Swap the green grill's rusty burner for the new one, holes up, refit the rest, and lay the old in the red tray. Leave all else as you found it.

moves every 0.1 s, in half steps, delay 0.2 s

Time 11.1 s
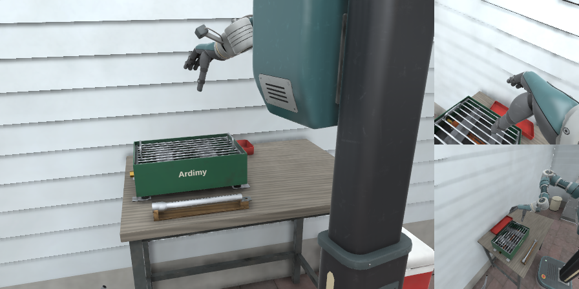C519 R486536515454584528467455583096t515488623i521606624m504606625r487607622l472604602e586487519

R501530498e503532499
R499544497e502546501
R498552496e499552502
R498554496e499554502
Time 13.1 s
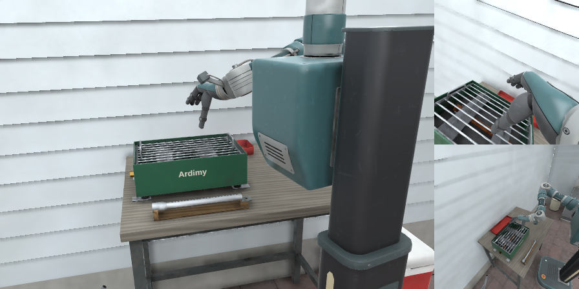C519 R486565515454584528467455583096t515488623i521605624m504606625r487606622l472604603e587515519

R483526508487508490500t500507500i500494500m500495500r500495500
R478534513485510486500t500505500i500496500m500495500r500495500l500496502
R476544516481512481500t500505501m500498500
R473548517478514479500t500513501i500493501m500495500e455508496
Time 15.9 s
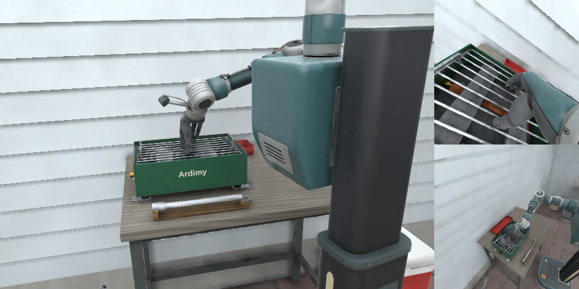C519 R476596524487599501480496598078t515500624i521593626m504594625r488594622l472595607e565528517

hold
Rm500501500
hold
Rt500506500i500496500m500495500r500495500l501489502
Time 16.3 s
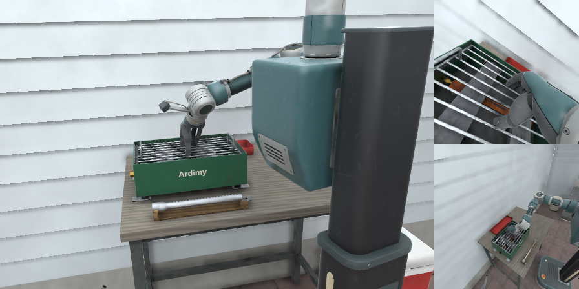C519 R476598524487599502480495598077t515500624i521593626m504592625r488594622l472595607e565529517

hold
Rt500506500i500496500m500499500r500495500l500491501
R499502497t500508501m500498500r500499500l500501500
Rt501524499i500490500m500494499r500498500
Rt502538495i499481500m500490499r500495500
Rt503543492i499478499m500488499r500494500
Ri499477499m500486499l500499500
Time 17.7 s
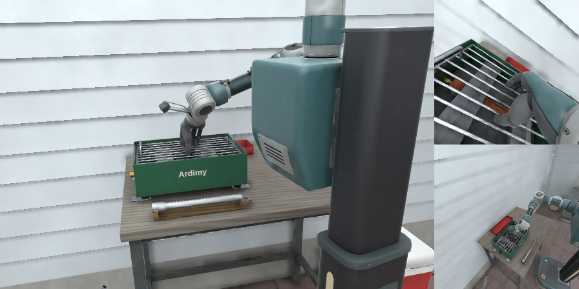C519 R476599524487599502480496598069t516506625i521590625m504590625r487590622l473586609e565529517

R499458497
R498450499
R500452500t501542491
R499460497
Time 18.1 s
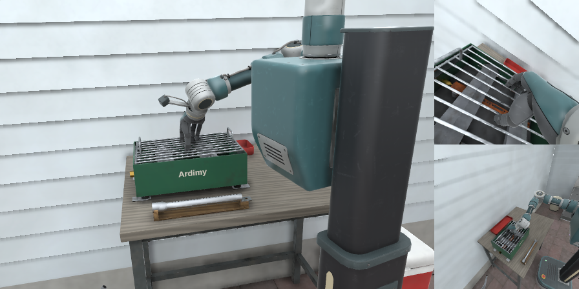C519 R476592524487599501480496598069t516506625i521590625m504590625r487590622l473586609e566526517

R500474496e501484498
R499486497e497490498
Re498496499
hold
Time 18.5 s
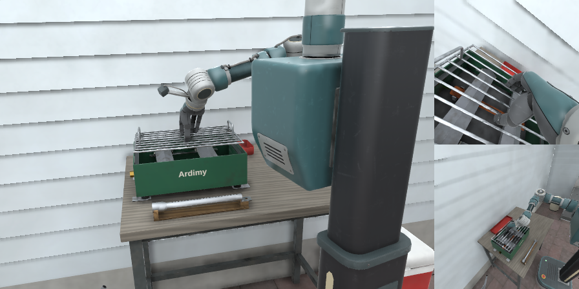C519 R476587524487599501480496598069t516506625i521590625m504590625r487590622l473586609e566522517

hold
R512494500501500503500
R527494502500500504500
R545492507499500506500t499541491r501494500
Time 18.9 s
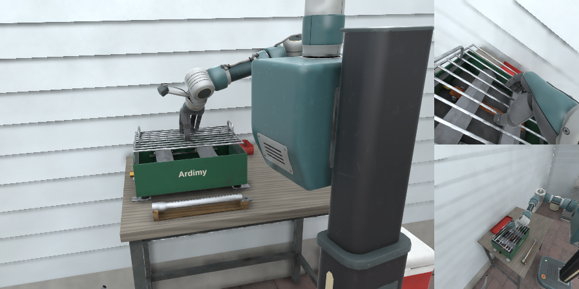C519 R476587524486599501480496598069t516506625i521590625m504590625r487590622l473586609e567522517

R556492508499500506500e563500513
R570492512499500509500e580496511
R582494515498500511500e600500509
R591496516497498512500e615508504
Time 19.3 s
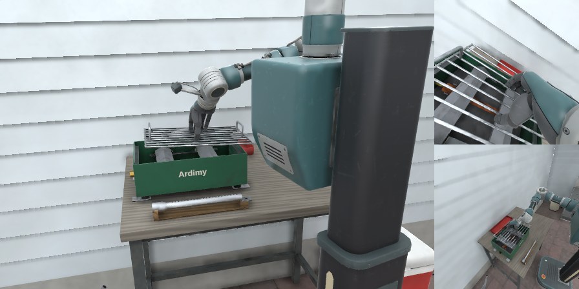C519 R487586526481598501480495598069t514506624i521590625m504590625r487590622l473586609e580522520

R595496518499498513500e620510496
R595500518499500513500e622516488
R595502518499500513500e621520478
R594508515497500512500e622522469
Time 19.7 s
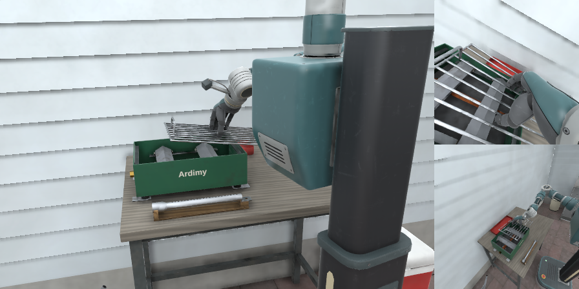C519 R506586530472596500480494598069t514506624i521590625m504590625r487591622l473586609e604524519

R594512515497498512500t503541492e624524458
R594518515497500512500e617526450
R593520517499500513500e611524441
R589524515499500513500e605524435
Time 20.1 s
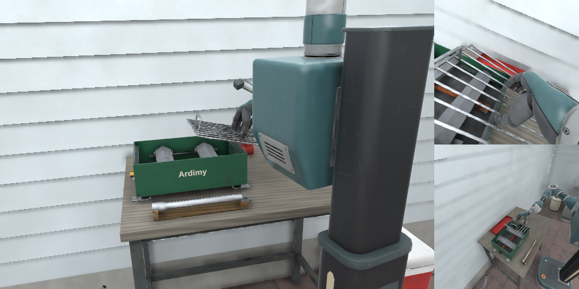C519 R525589534463593498480494598069t514506624i521590625m504590625r487591622l473586609e629529511

R587528515499500513500e593524432
R579534513498500511500
R568538511498500511500
R551538508498500508500
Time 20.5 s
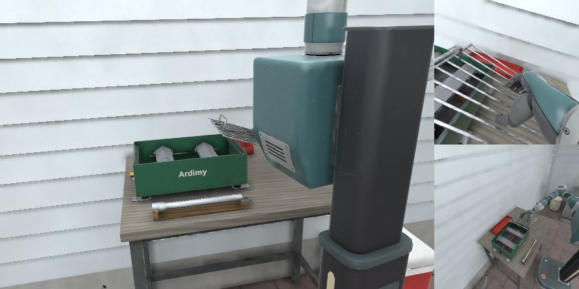C519 R542595538455589497480493598069t514506624i521590625m504590625r487591622l473586609e648534498

R539540505500500504500
R522536502501500503500t504541492
R513534501
R505528499
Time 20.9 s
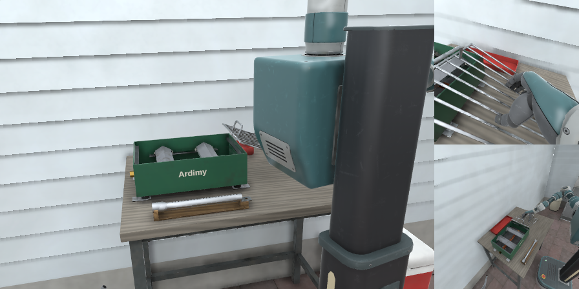C519 R551604539451587496480493598069t514506624i521590625m504590625r487591622l473586609e654537492

R499522497
R498512496500500500500
R499504497
hold
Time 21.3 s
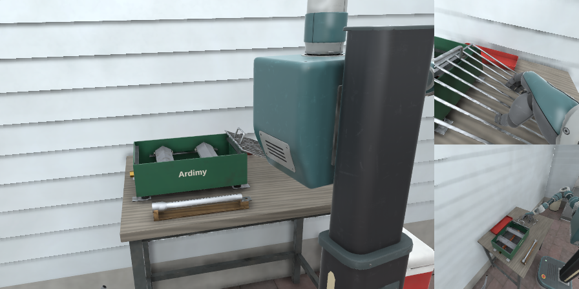C519 R551609540450587496480493598069t515506624i521590625m504590625r487590622l473586609e653539493

hold
R499500497
hold
R499502497t502532496i499483500m500489499r500495500
R499500497t500511500i500494500m500496500r500498500
R498498496t500499500i500501500m500501500r500501500
Rt500499500i500501500m500502500r500502500l500502500
Rt500499500i500502500m500502500r500503500
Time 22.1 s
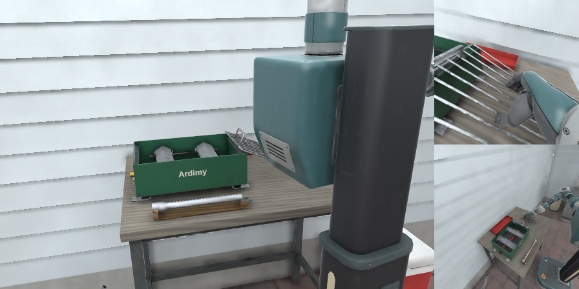C519 R552609540450587496481493598070t515505624i521590625m504590626r487590622l473586609e653540493

Rt500499500i500502500m500503500r500503500l501500500
Rt500494500i500505500m500506500r500505500l500506499
Rm501507500r500503500l500508498
Rt500496500m501507499r500501500
Ri500499500m501508499r500498500l500502499
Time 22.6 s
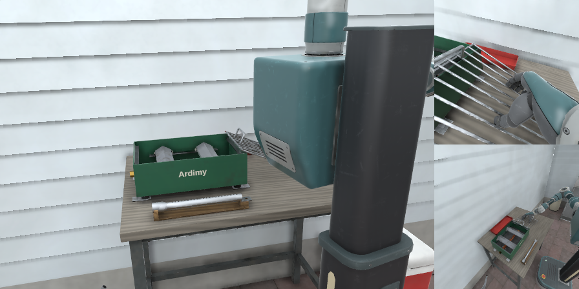C519 R552609539450587496481493598077t515502625i521595625m503593626r487596622l473591608e653540493

Rt500498499i500497500m500502499
R498498499t500501500m500499500
R498488499t500506500i500496501m500497500
R499476497t501508501i500495501m500497501
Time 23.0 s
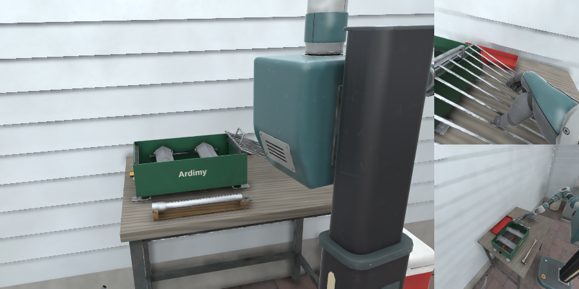C519 R552609540450587496481493598076t515503625i520594625m504594625r487594622l473595607e653539493

R498460496500498500500t500496500i501500500m500500501
R495448497502496501500t500504500i500499500m500498500r500497500l500495502
R483440497503492499500t501520498i500492500m500494499r500495500
R473436495504486498500t502536494i499482500m500490498
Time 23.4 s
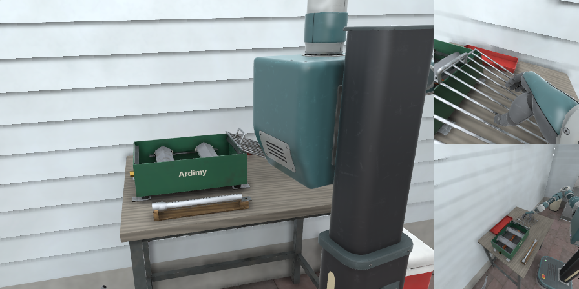C519 R551602539450587496479493598073t515504625i521592626m504592626r487594622l472594607e654537491

R459436491506476494500t500495500i500501500m500499500r500498500
R446436488507470493500t499485501i501502500m500499501r500496500l500498501
R436438486509466494500t499477502i501508500m500503501r500499500l500501500e466460533
R431438486509464494500i500502499l500501500
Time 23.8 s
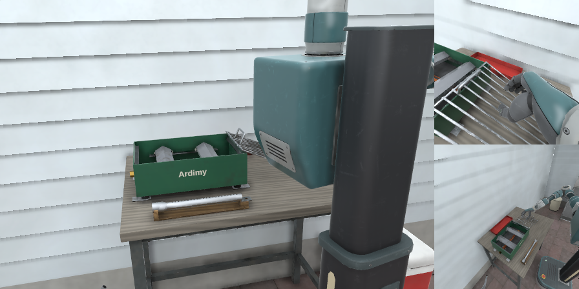C519 R544590538454588492465490593057t515515625i521586626m504587625r487589622l472590609e652533494

R429444485510462492500
R426450483510462492500
R422464483509462494500
R418474480509462494500
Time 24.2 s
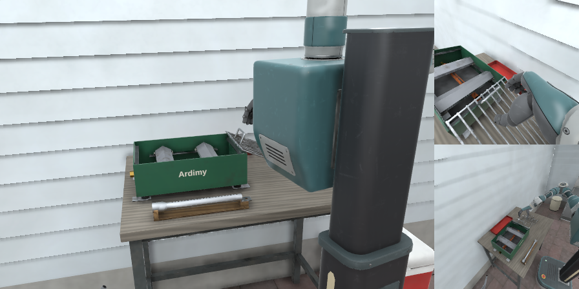C519 R530578535462591487441487580068t515505625i521588625m504588626r487588622l472591609e642524502

R414488480509462494500e423468542
R414498480510464492500
R414510480511464493500
R415520478510462495500
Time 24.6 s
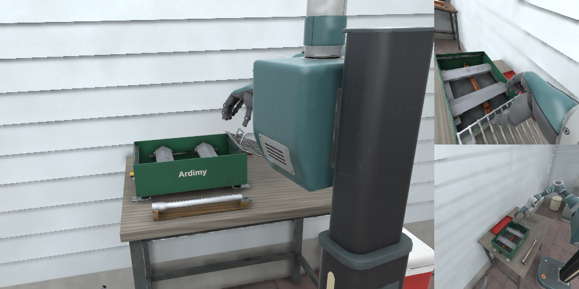C519 R513575532471594483422487561068t515505625i521588625m504588626r487588622l472591609e626518511

R415524478509462494500
R415526478509462494500
R415526478510464492500e408522524
R415528478511464493500e407526518
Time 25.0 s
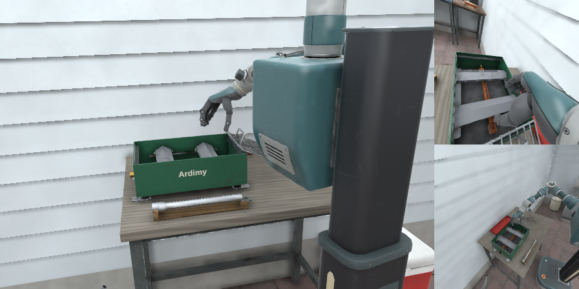C519 R496580528480597483408488537068t515505625i521588625m504588626r487588622l472591609e608520518

R415526478510462495500e406532513
R415528478509462494500
R415526478509462494500
R415524478511464493500
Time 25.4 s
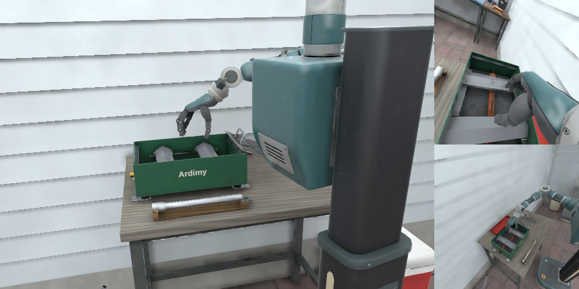C519 R479586525490598485401492511068t515505625i521588625m504588626r487588622l472591609e588526521

R422524478510466495500
R430520481509468494500
R444518484508474495500e424522479
R460510489505482499500
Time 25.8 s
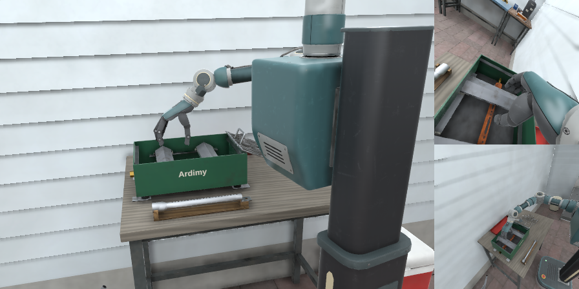C519 R463591521498599490401497486068t515505625i521588625m504588626r487588622l472591609e568535518

R481506493503492499500
hold
hold
hold
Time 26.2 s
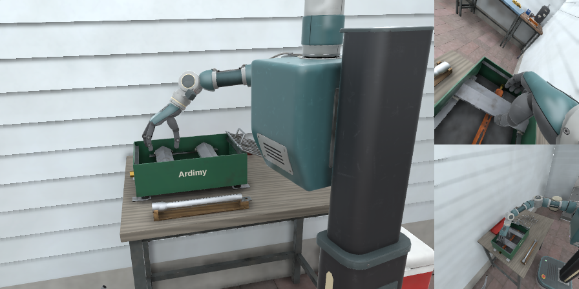C519 R458592520500600492403498478068t515505625i521588625m504588626r487589622l472591609e560536516

R501508498
R499516497
R501528498
R501534498
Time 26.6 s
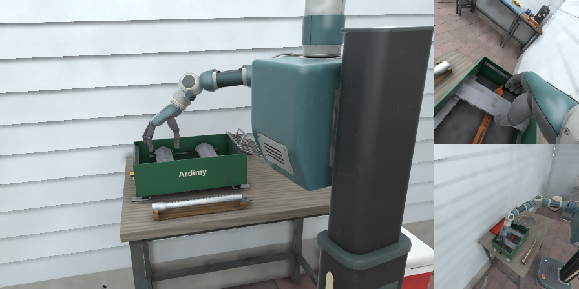C519 R458594520500600492402498478068t515505625i521588625m504588626r487589622l472591609e560537516

R501540498
R499538497
R499532497
R499526497
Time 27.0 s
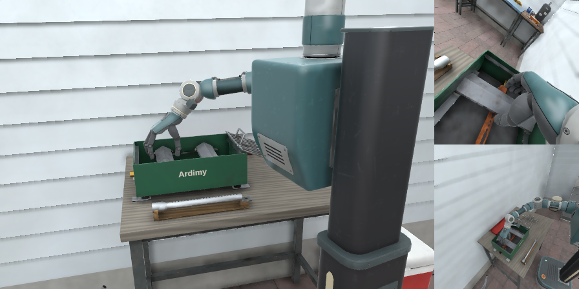C519 R458602520500600492402498478068t515505625i521588625m504588626r487589622l472591609e560542516

R501518498
R499512497
hold
hold
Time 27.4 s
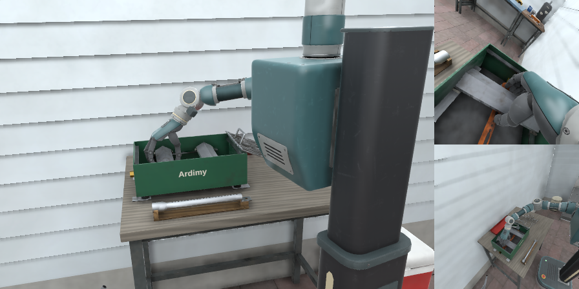C519 R458606520500600492402498478068t515505625i521588625m504588626r487589622l472591609e560545515

hold
Rt500503500i500494500m500495500r500495500l500495501
hold
Rt500503500i500494500m500495500r500495500l500495500
Rt500503500i500495500m500495500r500495500l500496500
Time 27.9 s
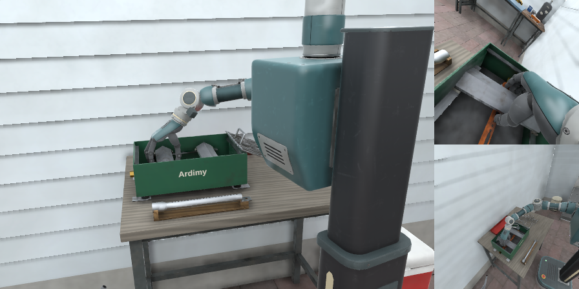C519 R458606520500600492402498478062t515507625i521584625m504584626r487585622l473587610e559545515

Rt500503500i500495500m500495500r500495500l500497500
Rt500503500i500495500m500495500r500495500l500496500
Rt500503500i500501500m500494500r500495500l500496500
Rt500499500i501500500m500499500r500494500l500496500
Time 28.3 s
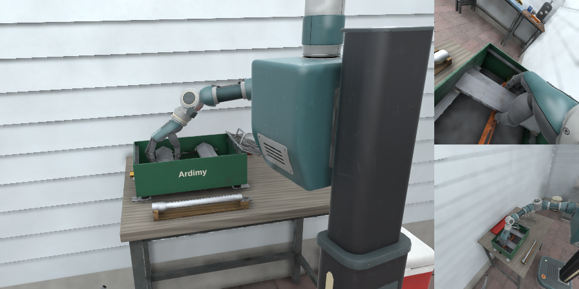C519 R458606520500600492402498478054t515510625i521579625m504579626r487579622l473582610e559545515

Rt500507499i500496500m500498499r500499500l500495500
Rt501516498i500491499m500497498r500498500
Rt501522497i499489498m500495498r500497499
Rt501520498i500490499m500495499
Rt501521497i500488498m500492499l500497500
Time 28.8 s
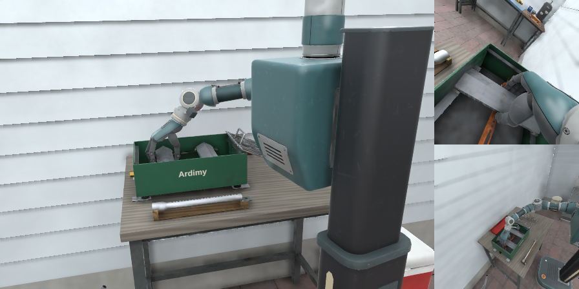C519 R458606520500600492402498478052t515511624i521578625m504578625r487578622l473576609e559545515

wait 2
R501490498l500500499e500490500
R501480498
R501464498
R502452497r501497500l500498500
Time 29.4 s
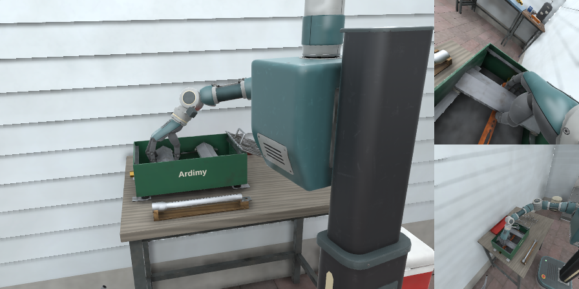C519 R458605520500600492402498478051t515512624i521577625m504577625r487577621l473574609e560543516

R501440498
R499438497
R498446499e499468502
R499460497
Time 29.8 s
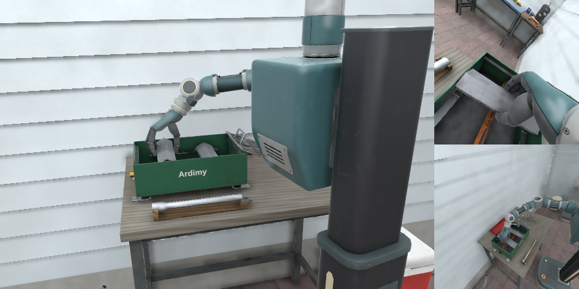C519 R458594520500600492402498478051t515511624i521577625m504577625r488577622l473572609e561537516

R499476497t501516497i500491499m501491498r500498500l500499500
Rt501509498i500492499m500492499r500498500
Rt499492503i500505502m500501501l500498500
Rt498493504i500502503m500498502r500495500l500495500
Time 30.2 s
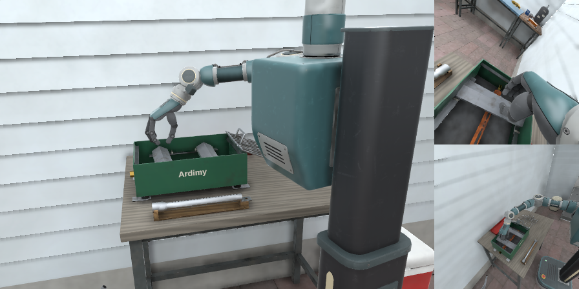C519 R458588520500600492402498478014t517535621i521562623m504567624r488573622l473571609e561534516

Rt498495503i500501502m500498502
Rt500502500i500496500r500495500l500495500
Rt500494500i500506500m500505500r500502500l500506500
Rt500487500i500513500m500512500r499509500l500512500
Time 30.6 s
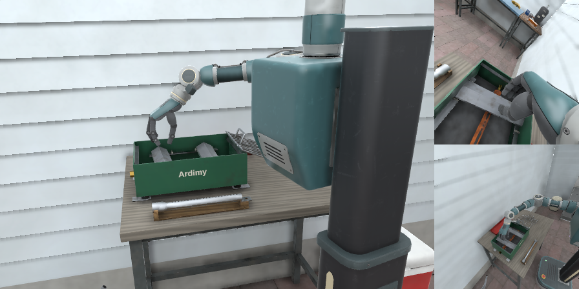C519 R458588520500600492402498478020t515529624i521564625m504564626r488568622l473566609e561534516

Rt500482500i500518500m500517500r500515500l500515500
Rt500482500i500518500m500517500r500517500l500518500
Rt500487500m500513500r500512500
hold
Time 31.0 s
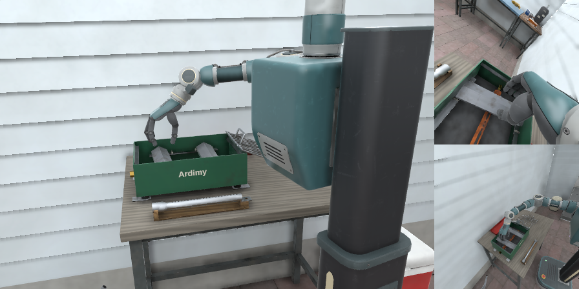C519 R458588520500600492402498478054t515513624i521582626m504581626r488582622l473583609e561534516

hold
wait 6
R500498496
hold
hold
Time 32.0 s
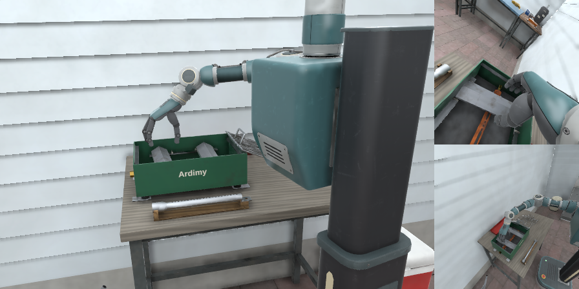C519 R458588520500600492402498478068t515505624i521588626m504588626r488589622l473590609e561534516

hold
R499510497500498500500
R498522496499496502500
R496536495500494504500
R493544496499494506500
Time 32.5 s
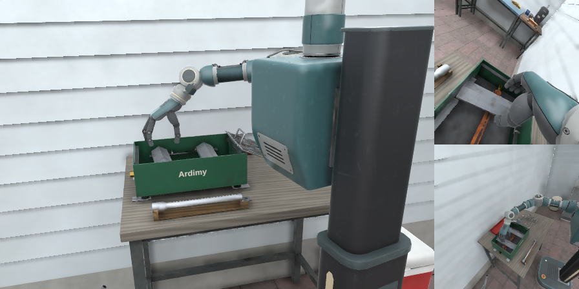C519 R458590520500600492403498477068t515505624i521588626m504588626r488589622l473590609e561535516

R493550496500492504500
R496550495498494503500
R498544496499496502500
R499536497e494522494
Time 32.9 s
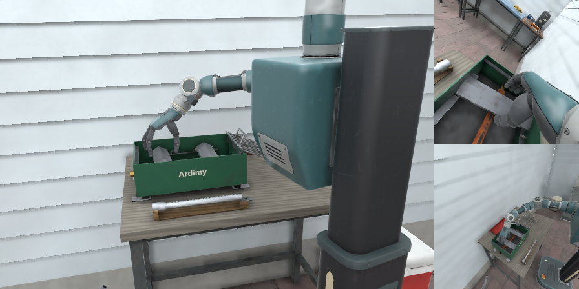C519 R457599520497600491404495473068t515505624i521588626m504589626r488589622l473590609e559543515

R499524497e493510496
R500514496
hold
R499500497
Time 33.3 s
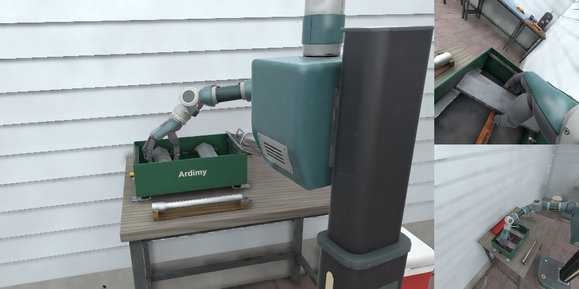C519 R457606520497599490404494472068t515505624i521588626m504589626r488589622l473590609e559546515

Rt500503500i500499500m500497500r500497500l500498500
R499500497t500505500i500496500m500495500r500495500l500496500
Rt500505500r500495500l500495500
Rt500505500i500496500m500495500r500495500l500495500
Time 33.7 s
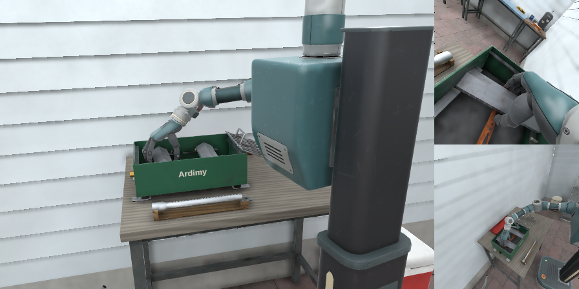C519 R457606520497599490404494472064t515507624i521587626m504586626r488586622l473588609e559546515

Rt500504500i500496500m500494500r500495500l500495500
Rt500504500i500496500r500495500l500495500
Rt500504500i500495500m500494500r500495500l499495500
Rt500499500i500495500m500500499r500495500l499495500
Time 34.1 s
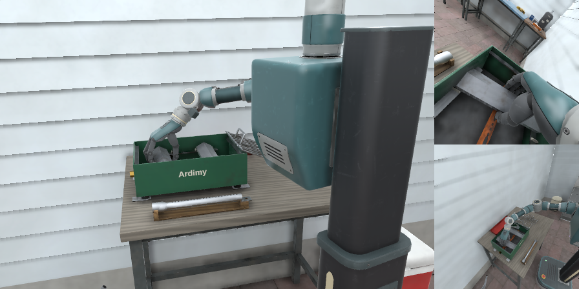C519 R457606520497599490404494472054t515511624i521581626m504580626r488580622l473581609e559546515

Rt500501500i500500499m500499499r500500499
Rt500509499i500498499m500498499r500499500l500498500
Rt501518498i500494499m500495499r500499500
Rt501523497i500490499m500493499
Rt501521497r500497500
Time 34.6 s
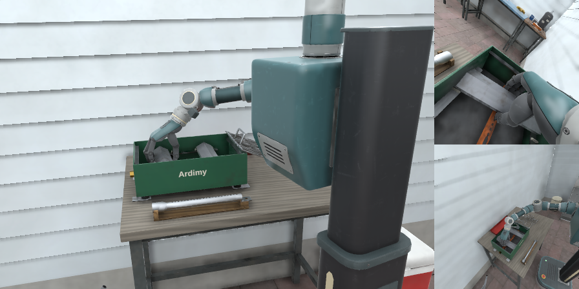C519 R457606520497599490404494472053t515512624i521580625m504579625r487579622l472576609e559546515

Rt500521497i500489499m500492499l500499500
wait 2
R499490497500502500500r500497499l500499500
R499480497500504500500
R501464498502506501500
R501452498502508501500
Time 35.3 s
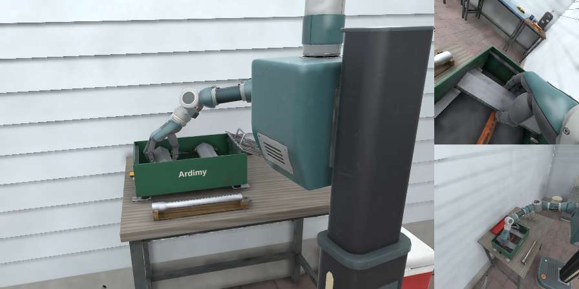C519 R457605520497599490404494473051t515513624i521579625m504578625r487578622l472575609e559545515

R501440498500508500500
R499438497
R499446497500502500500e499466502
R499460497
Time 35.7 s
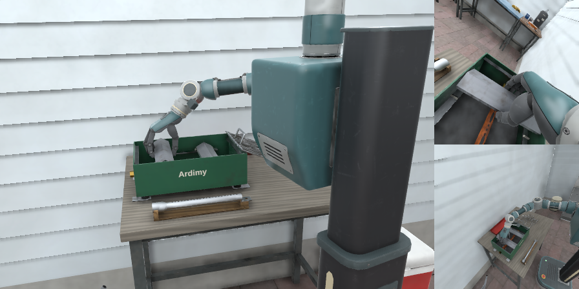C519 R457595520496599490403494477051t515513624i521579625m504578625r487578621l472575609e561539516

R499476497
hold
hold
hold
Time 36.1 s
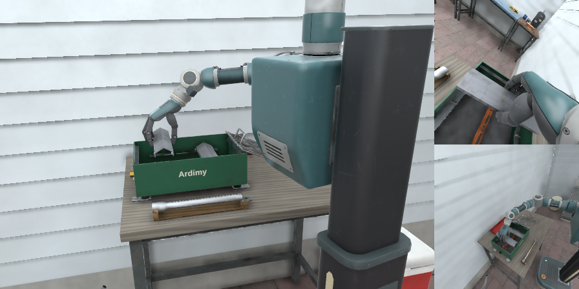C519 R457588519496599490403494478051t515513624i521579625m504578625r487578621l472575609e561535517

R516496505500504500500
R533492515500510500500
R558486531500518500500
R575482539500524500500e576472518
